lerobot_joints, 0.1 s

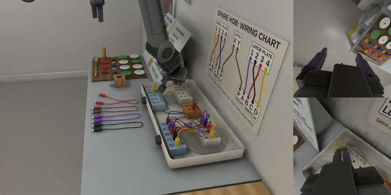R joints 19 78 -92 86 20 15 61, 319 -477 88, 57 38 -73, 56 -83 0, 11. L joints -38 7 -6 140 9 -101 0, 214 239 215, 0 0 -100, 0 -100 0, 94. Torso joints 786. Base. Camera -260 -1206 589, 42 73 -54, 87 -49 1
{"right_j1.pos": 19.3, "right_j2.pos": 78.4, "right_j3.pos": -92.4, "right_j4.pos": 85.9, "right_j5.pos": 20.0, "right_j6.pos": 15.2, "right_j7.pos": 61.3, "right_grip.pos": 11, "left_j1.pos": -37.9, "left_j2.pos": 7.2, "left_j3.pos": -6.2, "left_j4.pos": 139.7, "left_j5.pos": 9.3, "left_j6.pos": -101.4, "left_j7.pos": 0.1, "left_grip.pos": 100, "t1.pos": 785.9, "forward.pos": 0.0, "left.pos": 0.0, "turn_left.pos": 0.0}

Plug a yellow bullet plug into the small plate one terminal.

{"right_j1.pos": 19.1, "right_j2.pos": 77.6, "right_j3.pos": -92.3, "right_j4.pos": 84.9, "right_j5.pos": 20.2, "right_j6.pos": 15.3, "right_j7.pos": 61.4, "right_grip.pos": 0, "left_j1.pos": -37.9, "left_j2.pos": 7.2, "left_j3.pos": -6.2, "left_j4.pos": 139.7, "left_j5.pos": 9.3, "left_j6.pos": -101.4, "left_j7.pos": 0.1, "left_grip.pos": 100, "t1.pos": 785.9, "forward.pos": -0.1, "left.pos": -0.1, "turn_left.pos": 0.0}
